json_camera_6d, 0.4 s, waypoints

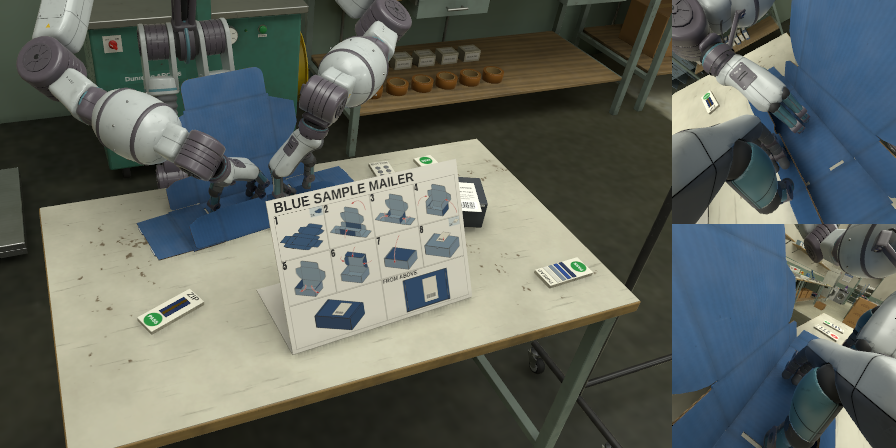R -244 -55 1630, -17 65 74, 75 -40 53, 84, tips 22 6 153, 30 110 155, 6 110 155. L -85 -87 1617, 22 59 78, 83 -53 16, 18, tips 23 -42 150, 29 -78 152, 6 -83 153. Base. Camera 1019, 8 -78 -62
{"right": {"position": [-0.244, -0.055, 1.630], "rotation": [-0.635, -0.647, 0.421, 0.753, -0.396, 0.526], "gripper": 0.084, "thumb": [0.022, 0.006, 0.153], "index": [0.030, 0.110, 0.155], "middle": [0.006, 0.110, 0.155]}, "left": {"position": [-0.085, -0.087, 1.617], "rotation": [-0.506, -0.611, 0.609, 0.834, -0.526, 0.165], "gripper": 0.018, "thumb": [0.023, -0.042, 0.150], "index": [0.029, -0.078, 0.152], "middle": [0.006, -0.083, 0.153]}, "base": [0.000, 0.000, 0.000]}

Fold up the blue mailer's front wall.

{"right": {"position": [-0.245, -0.043, 1.638], "rotation": [-0.626, -0.658, 0.420, 0.759, -0.389, 0.522], "gripper": 0.084, "thumb": [0.015, 0.008, 0.153], "index": [0.030, 0.110, 0.154], "middle": [0.005, 0.113, 0.156]}, "left": {"position": [-0.045, -0.059, 1.588], "rotation": [-0.510, -0.574, 0.640, 0.859, -0.313, 0.404], "gripper": 0.000, "thumb": [0.024, -0.060, 0.145], "index": [0.029, -0.065, 0.149], "middle": [0.006, -0.072, 0.151]}, "base": [0.000, 0.000, 0.000]}
